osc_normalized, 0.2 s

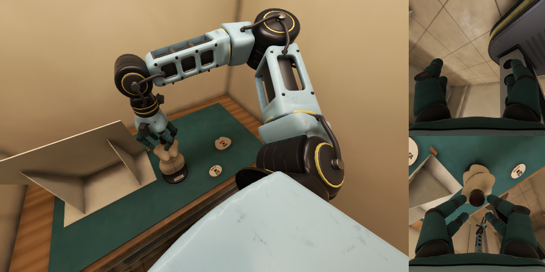R 394 -147 1123, 0 0 -100, -80 -60 0, 34, tips 19 -25 131, 19 25 131, -19 24 131, -19 -24 131. L -79 289 505, -42 -12 -90, 62 -76 -19, 112, tips 19 66 131, 19 -66 131, -19 -66 131, -19 66 131. Base. Head -46 50. Camera 105 -55 1479, 44 -46 -77, -72 -70 0

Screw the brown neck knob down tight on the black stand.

[0.002, 0.002, 0.000, 0.000, 0.001, -0.038, 0.54, 0.000, 0.036, 0.000, 0.000, -0.038, 0.000, 0.000, -0.033, -0.001, 0.000, 0.038, -0.001, 0.000, 0.000, 0.000, 0.000, 0.000, 0.000, -1.00, 0.000, 0.000, 0.000, 0.000, 0.000, 0.000, 0.000, 0.000, 0.000, 0.000, 0.000, 0.000, 0.000, 0.000, 0.000, 0.000, 0.000]
